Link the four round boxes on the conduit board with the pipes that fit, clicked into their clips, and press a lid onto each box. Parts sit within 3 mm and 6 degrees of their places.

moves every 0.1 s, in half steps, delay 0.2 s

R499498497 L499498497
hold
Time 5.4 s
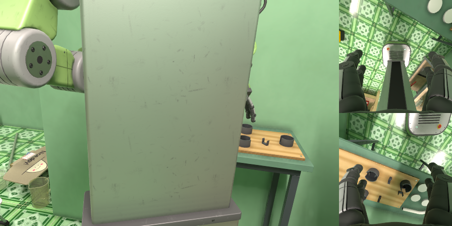C519 R563590489500600500403500476126t518426647i518574647m482574647r482426647e537552421 L464572480500600500597500524126t518574647i518426647m482426647r482574647e445537410

Re501510503
L499500497
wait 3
B502502498
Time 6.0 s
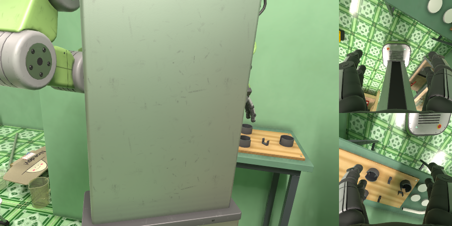C519 R563590489500600500403500476126t518426647i518574647m482574647r482426647e537553422 L464572480500600500597500524126t518574647i518426647m482426647r482574647e445537411

B507507491
B515515480
B524523468
B532530458
B539536450
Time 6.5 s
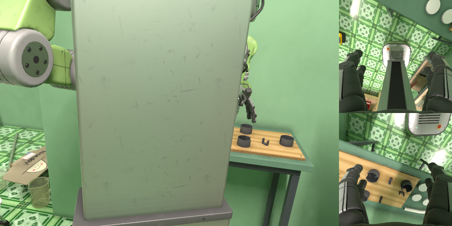C519 R563590489499600500402499482126t518426647i518574647m482574647r482426647e532553424 L464571484500600500598500518126t518574647i518426647m482426647r482574647e439537417

B544540443
B547543439
B548544437
B548543438
B546541440
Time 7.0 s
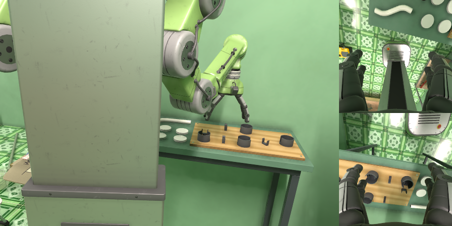C519 R556590492500600500400500503126t518426647i518574647m482574647r482426647e514553434 L458572509500600500600500497126t518574647i518426647m482426647r482574647e421537447

B543539445
B537535452
B530528461
B522521470
B513513482
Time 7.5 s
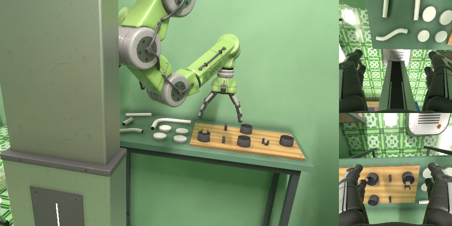C519 R551590496500600500402500522126t518426647i518574647m482574647r482426647e499553446 L458572531500600500598500478126t518574647i518426647m482426647r482574647e411537477

hold
hold
hold
hold
hold
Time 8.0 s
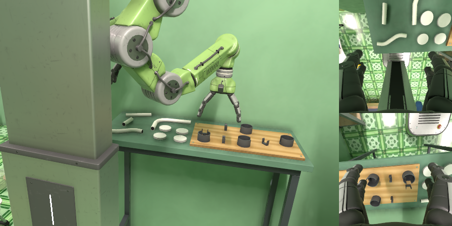C519 R552590495500600500403500525126t518426647i518574647m482574647r482426647e497553448 L460571533500600500597500475126t518574647i518426647m482426647r482574647e410537482

hold
hold
hold
hold
R496500498500498500500 L497498501500498500500
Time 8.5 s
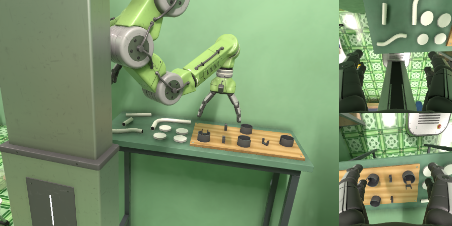C519 R551590496500600500403500525126t518426647i518574647m482574647r482426647e497553448 L460572534500600500597500475126t518574647i518426647m482426647r482574647e410537482

R481502517501488498500t500506500i500494500m500494500r500506500 L493500528500492500500
R464506538499476497500t500512500i500489500m500489500r500511500e493494497 L486504557500482500500
R451510552499468497500i500489500m500489500r500511500 L467504577500474500500
R443510559500466496500t500509499i500489499m500489499r500511499 L449504586500470500500
R441510558502464496500t500506500i500489500m500489500r500511500 L433504583503468499500
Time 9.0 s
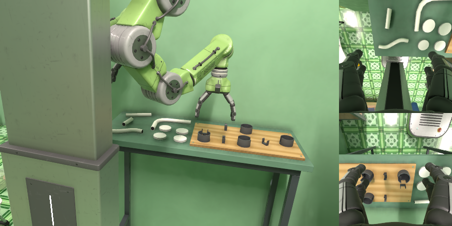C519 R545591502501600499400501510111t518437647i518564647m482564647r482436647e496552448 L456572544500600499599500487126t518574647i518426647m482426647r482574647e412537488

R441508558502462496500t500505500i500489500m500489500r500511500 L421502575503468499500
R440510555502462496500t500506500i500488500m500488500r500512500 L411500564502468501500
R439510557502462496500t500507500i500489500m500489500r500511500 L405500554502466501500
R441510558504462497500t500508500i500489500m500489500r500511500 L400502545502466501500
R443510559504462497500t500508500i500488500m500488500r500512500 L398502537502468501500
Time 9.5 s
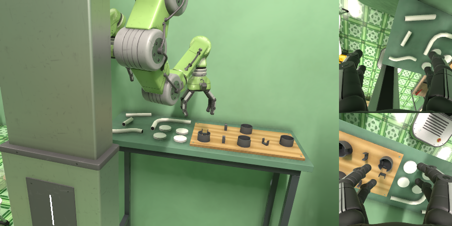C519 R530594519506600500403506475086t518446647i518547647m482547647r482453647e496555451 L435573564500600499599500517126t518574647i518426647m482426647r482574647e409537497

R443510559504464497500t500508500i500488500m500488500r500512500 L393502528502468501500
R443510557504462497500t500509500i500488500m500488500r500512500 L392502521502468501500
R443508557504462497500t500509500i500495500m500495500r500505500 L392500512501468503500
R443508557505462498500t500510500i500495500m500495500r500505500 L392500508501468503500
R443510557505464498500t500512500 L391500500499468502500
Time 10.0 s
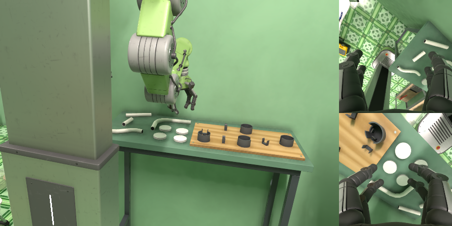C519 R514597535508600504418509443057t518459647i518532647m482532647r482468647e496556459 L407574572501600500589500546126t518574647i518426647m482426647r482574647e401538499

R443510557504464497500t500510498i500483496m500483496r500517496 L392500494499468502500
R443510557504462500500t500501500i500498500m500498500r500502500 L393500488501468503500
R445510558504462500500t500502500i500499500m500499500r500501500 L393502482502466501500
R446510556505462498500i500507502m500507502r500493502 L396502476500468500500
R446508556505462498500 L397500470499468502500
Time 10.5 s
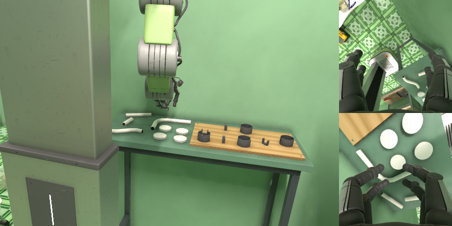C519 R499601551508599510443512419040t518469646i518525646m482525646r482475646e494557470 L377575570501600500571499571126t518574647i518426647m482426647r482574647e392538499

R445510558506462501500 L398500464499468502500
R445510558506462501500i500501500m500501500r500499500 L406500461501470503500
R446510556507462499500 L423500462501474503500
R448508557506464501500e490498522 L441500469499480502500e484492492
R450510558506464501500 L469498481e493488497
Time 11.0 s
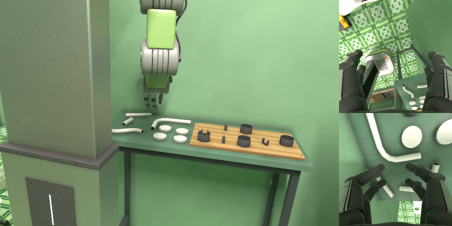C519 R481604569504599516478517404042t518471646i518529647m482529647r482471647e489554482 L350575561501600501546499589126t518574647i518426647m482426647r482574647e384539496

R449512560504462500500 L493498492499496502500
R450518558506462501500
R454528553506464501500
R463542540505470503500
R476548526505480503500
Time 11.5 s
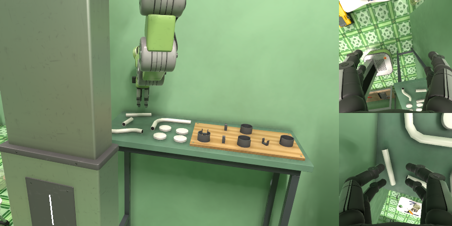C519 R467610584498598520511520403042t518471646i518529647m482529647r482471647e484550495 L347576559500600500543500590126t518574647i518426647m482426647r482574647e383538496

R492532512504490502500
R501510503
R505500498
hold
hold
